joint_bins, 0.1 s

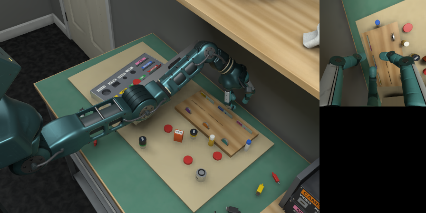R joints -1 80 37 -36 -73 -143, 769 -86 1044, 20 -21 -96, -73 62 -29, 35, tips 0 -26 153, 23 13 153, -22 12 153. Torso joints 547. Base. Camera 92 -593 1900, 38 55 -75, 83 -55 1

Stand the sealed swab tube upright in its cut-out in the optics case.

137 126 123 135 136 127 60 128 128 128 128 128 128 128 128 128 128 128 128 128
